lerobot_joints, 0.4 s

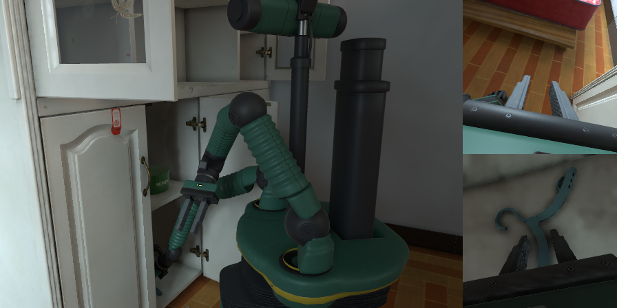R joints 37 106 6 53 3 -19 -10, 563 -532 67, 54 -35 -77, -56 -83 -1, 40. L joints -16 25 52 114 127 -90 -32, 356 28 586, 38 61 -70, 85 -53 0, 36. Torso joints 161. Base. Camera 343 986 1031, -12 -97 -23, -99 12 0
{"right_j1.pos": 37.5, "right_j2.pos": 105.5, "right_j3.pos": 6.3, "right_j4.pos": 53.4, "right_j5.pos": 2.9, "right_j6.pos": -19.0, "right_j7.pos": -10.5, "right_grip.pos": 36, "left_j1.pos": -15.9, "left_j2.pos": 25.1, "left_j3.pos": 51.6, "left_j4.pos": 114.0, "left_j5.pos": 126.9, "left_j6.pos": -90.1, "left_j7.pos": -31.6, "left_grip.pos": 33, "t1.pos": 160.9, "forward.pos": 0.0, "left.pos": 0.0, "turn_left.pos": 0.0}

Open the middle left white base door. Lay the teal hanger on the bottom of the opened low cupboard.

{"right_j1.pos": 37.9, "right_j2.pos": 99.4, "right_j3.pos": 5.9, "right_j4.pos": 64.6, "right_j5.pos": 3.0, "right_j6.pos": -24.4, "right_j7.pos": -10.4, "right_grip.pos": 37, "left_j1.pos": -15.9, "left_j2.pos": 25.1, "left_j3.pos": 51.6, "left_j4.pos": 114.1, "left_j5.pos": 127.0, "left_j6.pos": -90.1, "left_j7.pos": -31.6, "left_grip.pos": 33, "t1.pos": 160.8, "forward.pos": 0.0, "left.pos": 0.0, "turn_left.pos": 0.0}
